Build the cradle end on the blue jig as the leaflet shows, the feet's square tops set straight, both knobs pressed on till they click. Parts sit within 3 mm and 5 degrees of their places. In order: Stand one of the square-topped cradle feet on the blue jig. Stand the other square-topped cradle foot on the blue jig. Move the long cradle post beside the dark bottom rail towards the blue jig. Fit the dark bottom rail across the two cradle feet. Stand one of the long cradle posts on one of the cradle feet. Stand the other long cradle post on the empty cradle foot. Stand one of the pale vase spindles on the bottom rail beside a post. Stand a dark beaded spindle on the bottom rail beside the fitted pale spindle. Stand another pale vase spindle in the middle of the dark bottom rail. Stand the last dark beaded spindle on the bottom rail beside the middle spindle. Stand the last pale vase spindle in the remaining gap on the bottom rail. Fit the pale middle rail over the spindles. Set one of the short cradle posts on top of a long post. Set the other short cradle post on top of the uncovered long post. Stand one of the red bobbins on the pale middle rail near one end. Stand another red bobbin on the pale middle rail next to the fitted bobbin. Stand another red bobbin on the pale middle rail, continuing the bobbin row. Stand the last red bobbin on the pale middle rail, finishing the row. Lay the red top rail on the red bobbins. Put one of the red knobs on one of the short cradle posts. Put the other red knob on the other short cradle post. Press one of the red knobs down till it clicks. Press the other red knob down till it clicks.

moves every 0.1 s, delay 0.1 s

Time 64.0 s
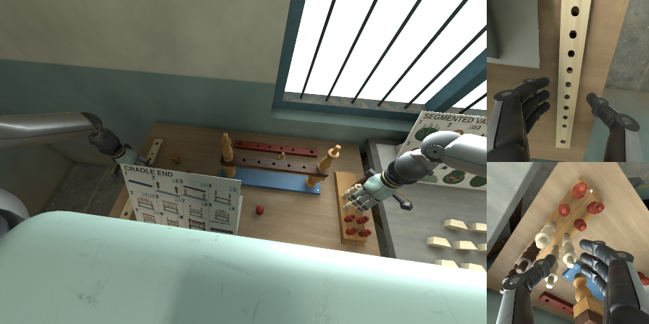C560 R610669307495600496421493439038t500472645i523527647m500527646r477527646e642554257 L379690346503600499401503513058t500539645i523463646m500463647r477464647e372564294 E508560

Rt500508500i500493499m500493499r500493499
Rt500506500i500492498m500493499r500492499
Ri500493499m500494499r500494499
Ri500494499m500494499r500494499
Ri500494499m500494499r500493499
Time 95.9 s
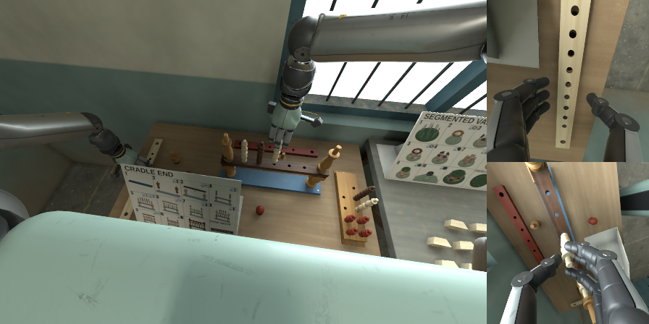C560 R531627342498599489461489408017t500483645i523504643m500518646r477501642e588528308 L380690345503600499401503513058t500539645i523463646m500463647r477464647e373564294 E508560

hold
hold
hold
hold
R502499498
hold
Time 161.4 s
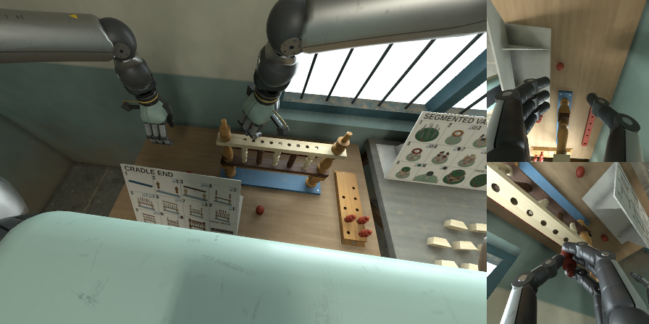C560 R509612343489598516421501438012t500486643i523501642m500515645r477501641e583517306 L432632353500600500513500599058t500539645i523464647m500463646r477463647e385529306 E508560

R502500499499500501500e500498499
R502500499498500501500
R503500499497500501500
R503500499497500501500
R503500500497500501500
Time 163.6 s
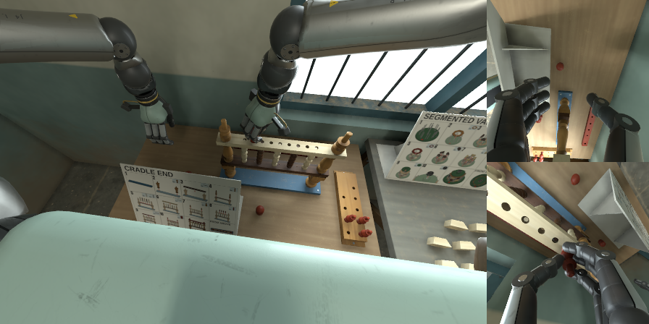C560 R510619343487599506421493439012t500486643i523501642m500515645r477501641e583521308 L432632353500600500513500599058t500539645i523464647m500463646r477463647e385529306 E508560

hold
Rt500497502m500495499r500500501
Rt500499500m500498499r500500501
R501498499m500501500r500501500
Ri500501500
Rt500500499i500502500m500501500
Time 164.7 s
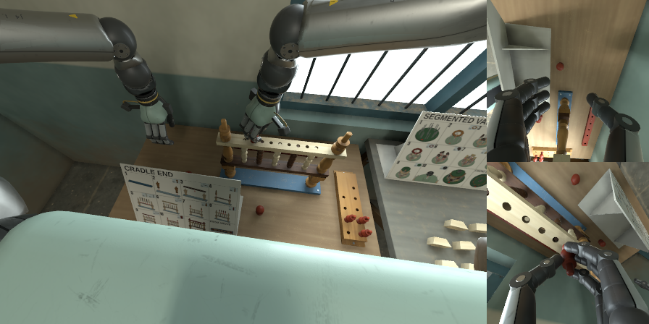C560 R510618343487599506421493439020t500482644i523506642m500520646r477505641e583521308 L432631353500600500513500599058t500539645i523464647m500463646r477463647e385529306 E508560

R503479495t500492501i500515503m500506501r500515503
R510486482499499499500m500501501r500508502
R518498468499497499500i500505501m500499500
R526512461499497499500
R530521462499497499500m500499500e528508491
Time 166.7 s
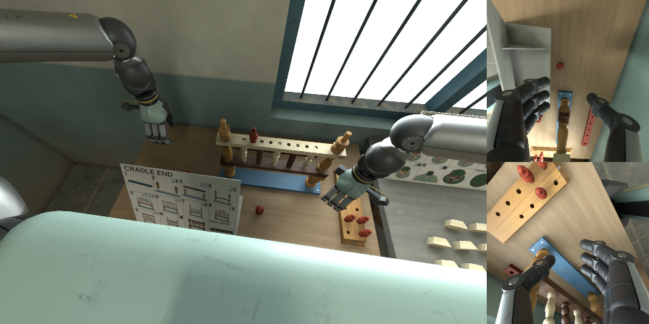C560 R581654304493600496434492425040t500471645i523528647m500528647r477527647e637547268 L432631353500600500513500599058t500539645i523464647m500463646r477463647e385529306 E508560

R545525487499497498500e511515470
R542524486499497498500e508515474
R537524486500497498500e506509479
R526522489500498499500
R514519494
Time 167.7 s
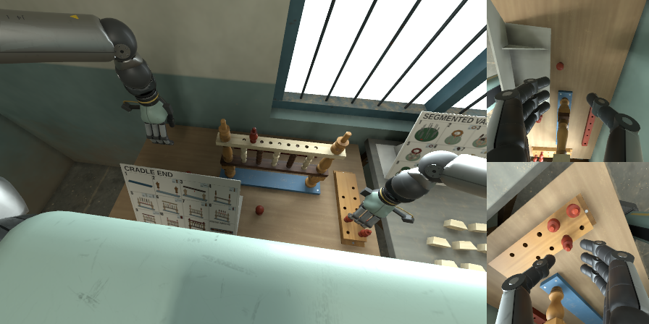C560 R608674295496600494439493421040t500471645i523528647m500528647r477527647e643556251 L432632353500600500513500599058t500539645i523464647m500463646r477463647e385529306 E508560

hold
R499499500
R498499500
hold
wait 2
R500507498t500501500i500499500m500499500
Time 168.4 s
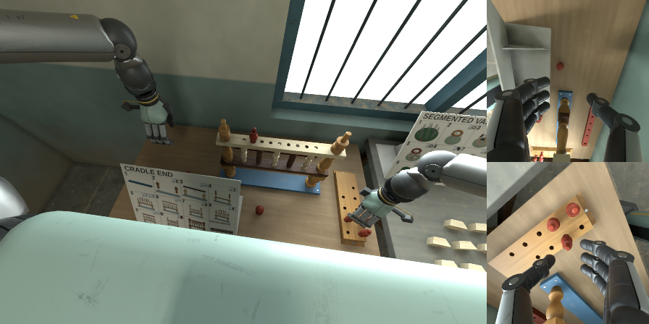C560 R608674295496600494439493421040t500471645i523528647m500528647r477527647e643556251 L432632354500600500513500599058t500539645i523464647m500463646r477463647e385529306 E508560

R500516498500499500500
R500520498e497512507
R500520498
R500519498
R500514499
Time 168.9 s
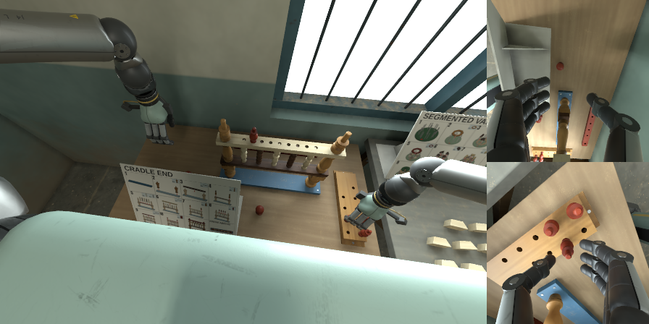C560 R608682295496600493440492421038t500471645i523527647m500528647r477527647e642560254 L432632354500600500513500599058t500539645i523464647m500463646r477463647e385529306 E508560

R500508499
hold
hold
hold
Rt500508501i500496501m500496501r500496501
Ri500493499m500493499r500493499
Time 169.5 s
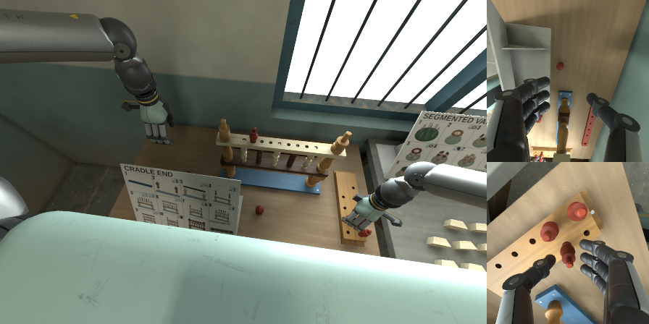C560 R608686295496600494440493421038t500472645i523527647m500527647r477527647e641562255 L432631354500600500513500599058t500539645i523464647m500463646r477463647e385529306 E508560

Rt500508500i500493499m500493499r500493499
Rt500506499i500492498m500492498r500492498
Rt500504500i500493499m500493499r500493499
Rt500503500i500493499m500494499r500494499
Ri500494499m500494499r500494499
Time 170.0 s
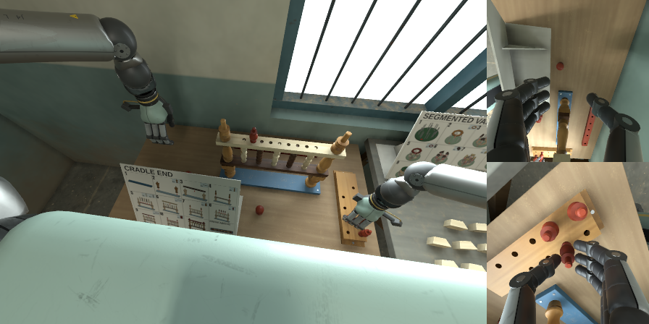C560 R608686295496600494440493421020t500480645i523517645m500518646r477517645e641562255 L432631354500600500513500599058t500539645i523464647m500463646r477463647e385529306 E508560

Rt500503500i500494499m500493499r500494499
Rt500505499i500494499r500494499
Rt500507499i500494499r500494499
Rt500508497i500494498r500494498
Rt500508497i500493498r500494498
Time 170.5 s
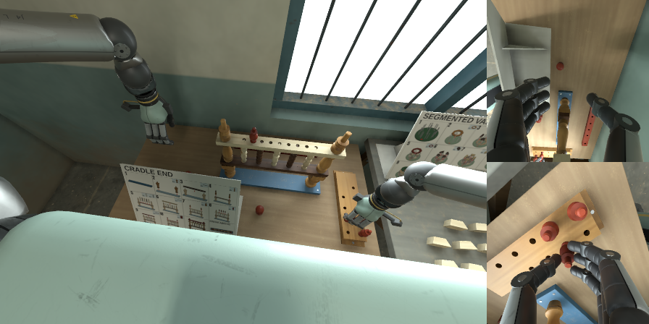C560 R608686295496600494440493421017t500482646i523508644m500517646r477509644e641562255 L432632354500600500513500599058t500539645i523464647m500463646r477463647e385529306 E508560

R499498499t500508496i500494498m500494498r500494498
R499487500
R498474501
R488466505
R476463509
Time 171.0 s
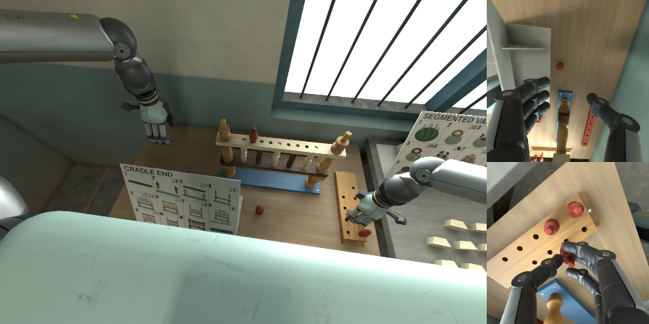C560 R607679295496600494439493421017t500484644i523502642m500519647r477503642e642560253 L432631353500600500513500599058t500539645i523464647m500463646r477463647e384529306 E508560

R467462514
R461465515
R457467513e489491532
R457468510e486488535
R457467510
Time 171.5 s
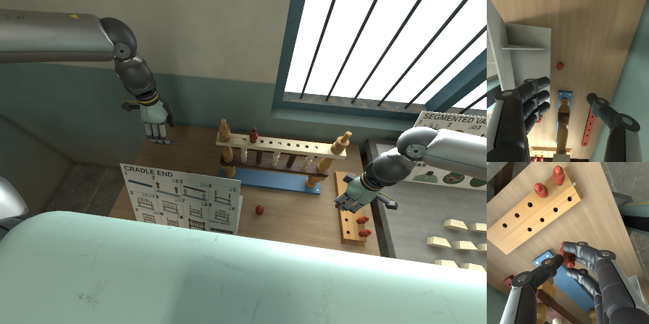C560 R588660302496600494440493421017t500484644i523502642m500519647r477502642e640555262 L432632354500600500513500599058t500539645i523464647m500463646r477463647e385529306 E508560

R458467509
R457467509e479482536
R457467509e474474538
R457467510499500500500e470468538
R458467511e468469534
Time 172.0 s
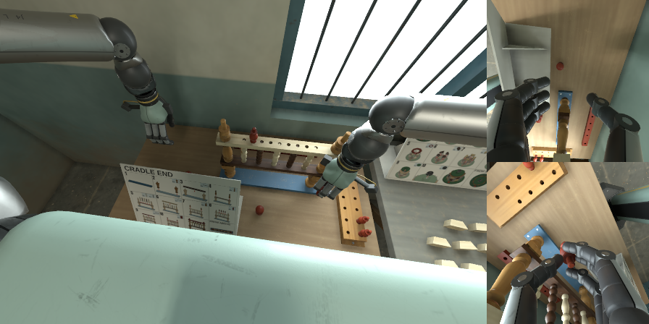C560 R565643308497600494439493421017t500484644i523502642m500519647r477502642e629546280 L432632353500600500513500599058t500539645i523464647m500463646r477463647e385529306 E508560

R459467514e465466530
R460467515e464467526
R462467518e465474522
R464468521e465478519
R466468525e463471515
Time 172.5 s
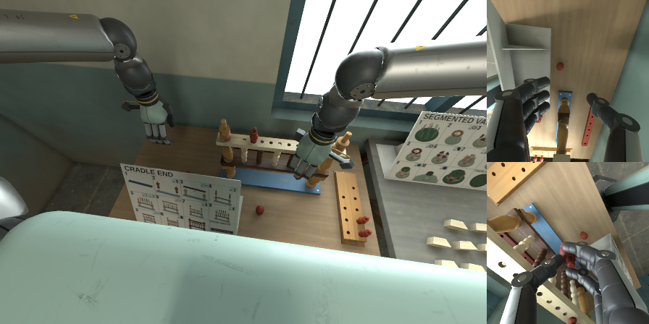C560 R543625317497600494439493421017t500484644i523501642m500519647r477502642e611528296 L432632353500600500513500599058t500539645i523464647m500463646r477463647e385529306 E508560

R469467528e464471511
R472468532e466477509
R475469534499500501500e466483509
R480475534e465482507
R485484532e467485506
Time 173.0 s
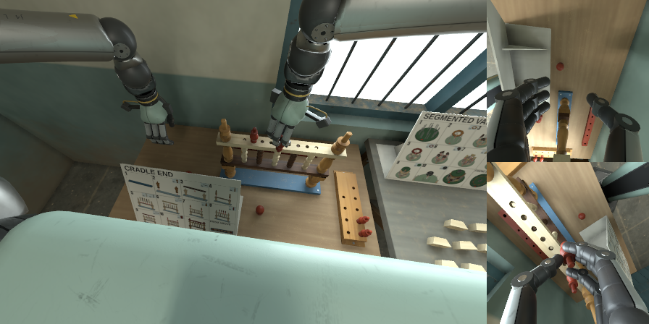C560 R527608334496600492439491421017t500484644i523501642m500519647r477502642e592515302 L432632353500600500513500599058t500539645i523464647m500463646r477463647e385529306 E508560

R492499522
R496510511501500500500
R500510503
hold
hold
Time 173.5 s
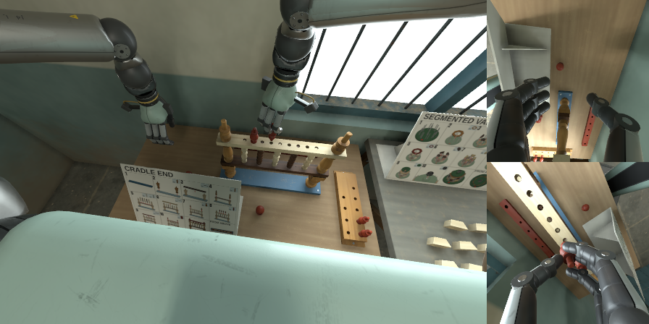C560 R523609343496600493439492421017t500484644i523501642m500519647r477502642e582513304 L432632353500600500513500599058t500539645i523464647m500463646r477463647e385529306 E508560

hold
hold
hold
R502499498
hold
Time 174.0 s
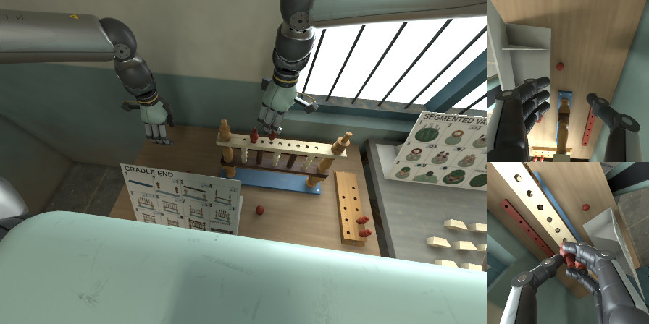C560 R523609343496600493439492421017t500484644i523501642m500519647r477502642e583513304 L432632353500600500513500599058t500539645i523464647m500463646r477463647e385529306 E508560

R502499498
hold
hold
R502501499499500501500
R503502499498500503500
R504503499498500503500
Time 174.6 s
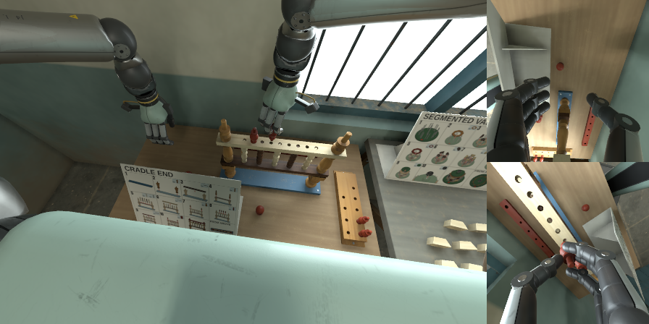C560 R523609343496600492439491421017t500484644i523501642m500519647r477502642e583513304 L432632353500600500513500599058t500539645i523464647m500463646r477463647e385529306 E508560

R503503499498500503500
R502503499499500503500
R502504498499500502500
R501506498
R501508499
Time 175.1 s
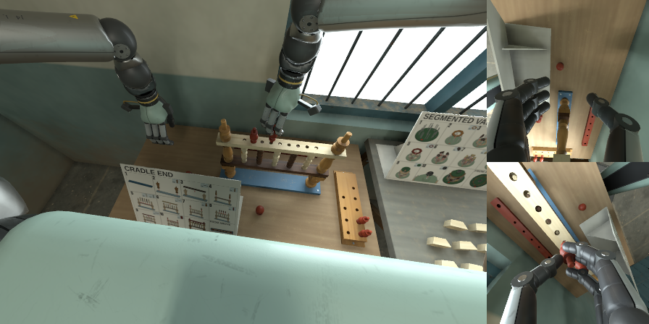C560 R524611343491599489440486421017t500484644i523501642m500519647r477502642e586516304 L432632353500600500513500599058t500539645i523464647m500463646r477463647e385529306 E508560

R501510499
R501511499
R501507498
R501502498
hold
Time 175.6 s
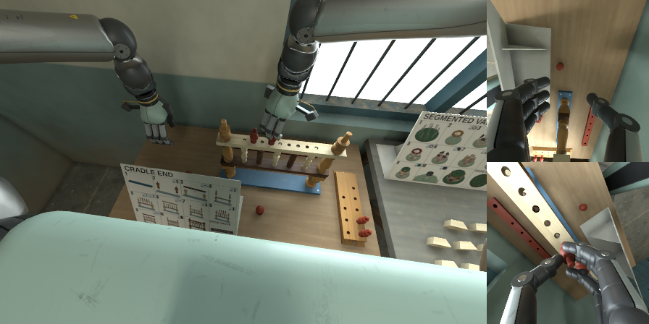C560 R524616343491599489440485422017t500484644i523501642m500519647r477502642e586519306 L432632353500600500513500599058t500539645i523464647m500463646r477463647e385529306 E508560

hold
Rt500499501m500496499r500499500
R501498499t500500501m500499500r500499500
Rt500499500i500501500m500501500r500501500
Rr500502500
Rt500500499i500502500m500501500r500503500
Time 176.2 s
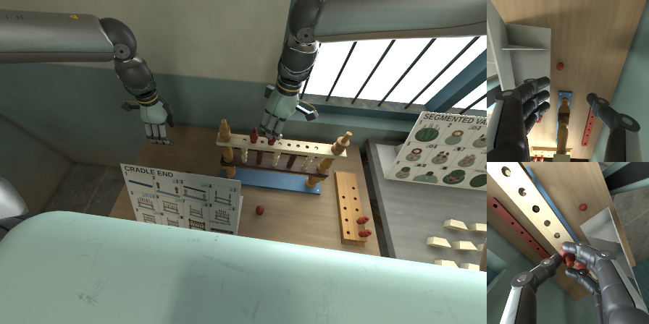C560 R524616343491599489440485422019t500483645i523502642m500520647r477502642e586519306 L432632353500600500513500599058t500539645i523464647m500463646r477463647e385529306 E508560

Rt500499499i500502500m500501499
Rt500495500i500506501m500505500r500506501
R501498498t500491500i500516503m500508499r500516503
R501489498t500488501i500521504m500509500r500520504
R504479497500499500500t500491501i500519504m500506500r500518504
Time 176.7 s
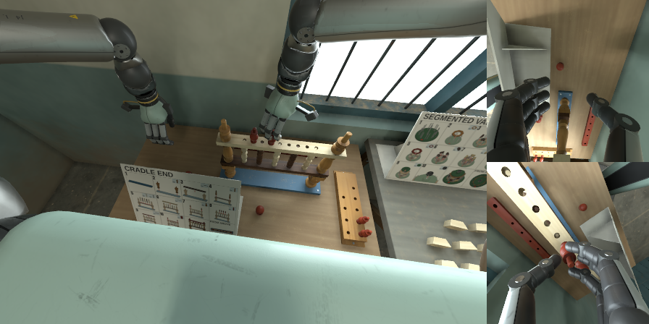C560 R524616343491599489440485422027t500479644i523508643m500524647r477509643e586519306 L432632353500600500513500599058t500539645i523464647m500463646r477463647e385529306 E508560

R515478489500495500500i500512502m500502500
R527484481501490500500i500506501m500499500r500506501e521485484
R537497475501486500500i500503500e527490482
R541509472500484500500
R542515471500483499500
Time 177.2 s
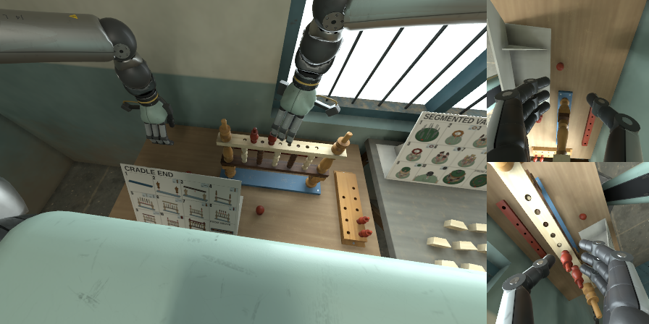C560 R534608336492599489451486414040t500471645i523527647m500529647r477527647e596512299 L432632353500600500513500599058t500539645i523464647m500463646r477463647e385529306 E508560

R541516472501483499500
R540515472501484499500
R541515471500484500500e528504479
R542516471501483500500e527503477
R541516472501484499500e527508478
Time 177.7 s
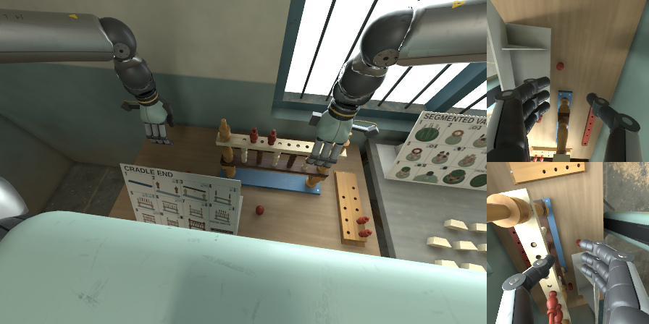C560 R557617321497599488479487403040t500471645i523528646m500529647r477528647e612514288 L432632353500600500513500599058t500539645i523464647m500463646r477463647e385529306 E508560

R540519473501484499500e531521478
R538522474501485500500e530525477
R535528475501486500500
R533531477501486500500e522525480
R532532477501487499500e522531479
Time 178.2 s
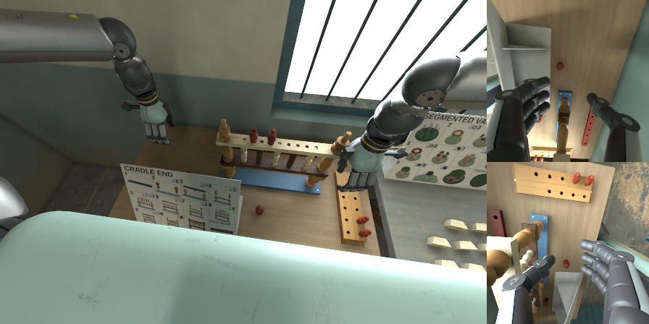C560 R577629308500599489508489401040t500471645i523528646m500528647r477528647e628523275 L432631353500600500513500599058t500539645i523464647m500463646r477463647e385529306 E508560

R532533477501487499500e521531476
R532532478501487500500e520531472
R532533478501487500500e519534468
R533533477501487500500e517533464
R533533477501487500500e514530463
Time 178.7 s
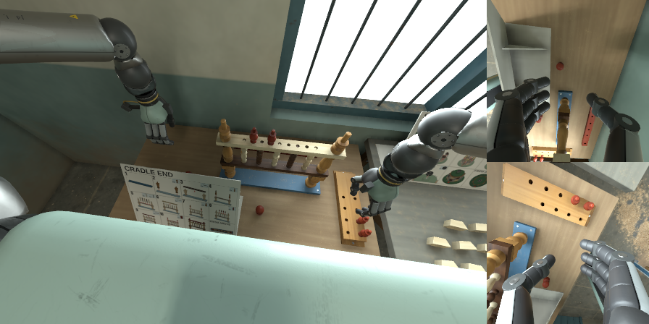C560 R595647296503600491532490406040t500471645i523528646m500528647r477528647e640541259 L432632353500600500513500599058t500539645i523464647m500463646r477463647e385529306 E508560

R532532479502487500500e510526463 Le502500502
R532533478501486500500e506522465
R530531479501487500500e504516470
R526529482501489500500e502511477
R518525487501493499500e501509487
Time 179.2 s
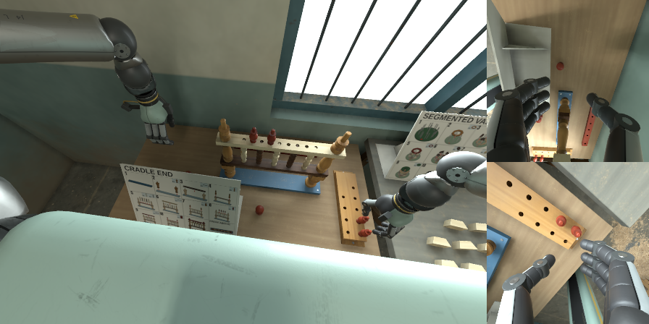C560 R612665285504600493555492417040t500471645i523528646m500528647r477528647e645553240 L432631354500600500513500599058t500539645i523464647m500463646r477463647e384529307 E508560

R510520493501496499500
R503512497501498500500
R500503499
hold
hold
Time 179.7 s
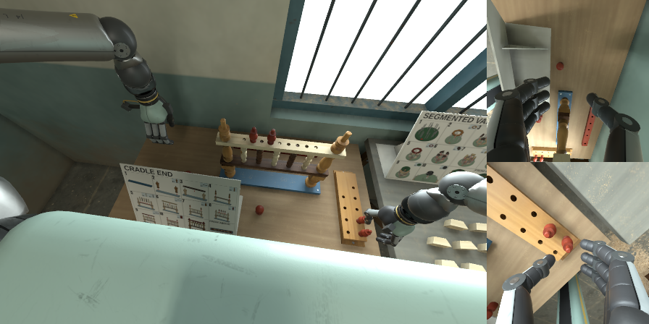C560 R618674281505600494561492421040t500471645i523528646m500528647r477528647e646556236 L432631354500600500513500599058t500539645i523464647m500463646r477463647e384529306 E508560

hold
hold
R498499500
R497499500
hold
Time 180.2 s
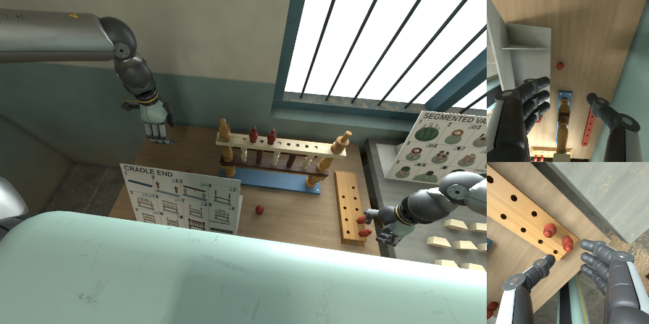C560 R618674281505600494561493421040t500471645i523528646m500528647r477528647e646556236 L432631354500600500513500599058t500539645i523464647m500463646r477463647e384529307 E508560

hold
hold
R500507498t500501500i500499500m500499500r500499500
R501515497
R501520497
R500521498m500499500
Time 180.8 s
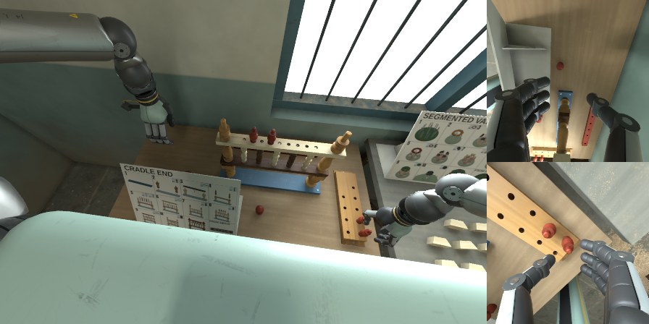C560 R618677281505600494561492421039t500471645i523527646m500528647r477527647e646557238 L432631354500600500513500599058t500539645i523464647m500463646r477463647e385529307 E508560

R500518499
R499514499
R500508499
hold
hold
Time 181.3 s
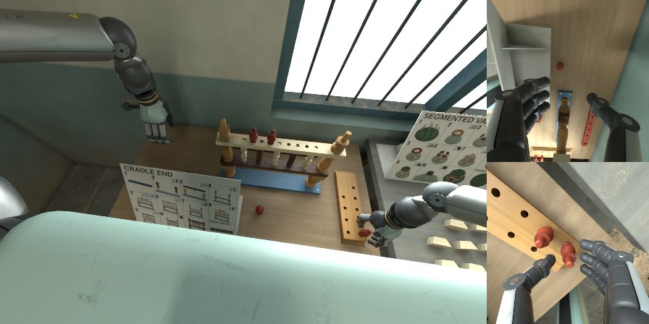C560 R618686281505600494561492421038t500471645i523527646m500527647r477527647e645560243 L432631354500600500513500599058t500539645i523464647m500463646r477463647e384529306 E508560

hold
Rt500509500m500496501
Rm500493499
Rt500509500m500493499
Rt500506500m500492498
Rm500493499
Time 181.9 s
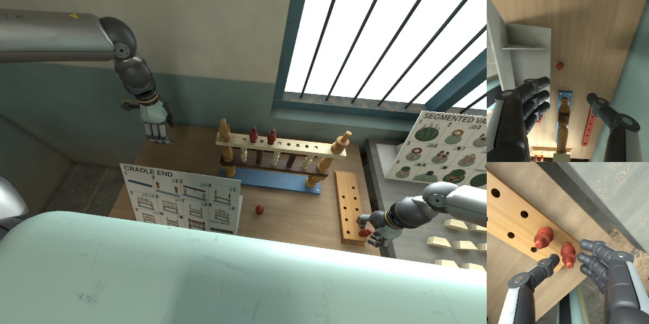C560 R618686281505600494561492421025t500479645i523527646m500522646r477527647e645560243 L432631354500600500513500599058t500539645i523464647m500463646r477463647e385529306 E508560

R499499499m500493499
Rm500494499
Rt500503499m500493498
Rt500504498
Rt500506498
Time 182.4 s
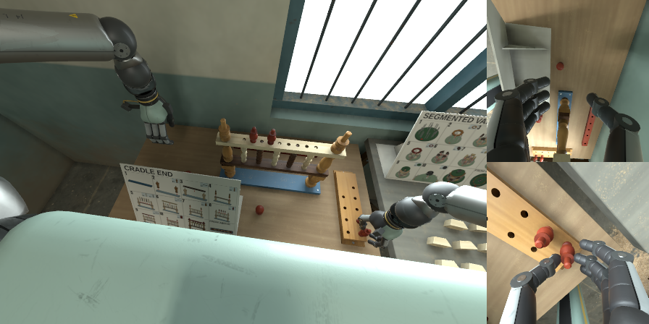C560 R618686281505600494561492421018t500480646i523527646m500517646r477527647e645560243 L432631354500600500513500599058t500539645i523464647m500463646r477463647e385529307 E508560

Rt500507497
Rt500508497
R500497499
R500487499
R497475501
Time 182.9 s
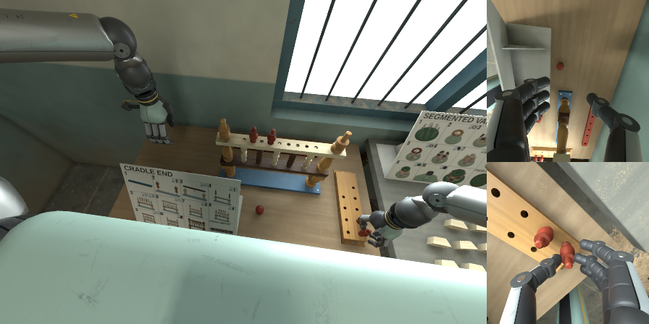C560 R618686281505600494561492421017t500482644i523527646m500517646r477527647e645560242 L432631354500600500513500599058t500539645i523464647m500463646r477463647e384529306 E508560

R489465507
R480460514
R472461521
R468464524
R466465525
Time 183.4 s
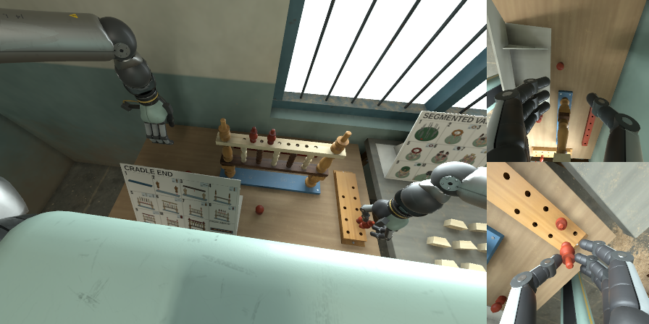C560 R610668287505600495561493421017t500483644i523527646m500518646r477527647e645556242 L432631354500600500513500599058t500539645i523464647m500463646r477463647e384529307 E508560

R466464525
R466465524e489486541
R466465523e486478543 Le501499501
R466465524e483469543
R466466524e477464543
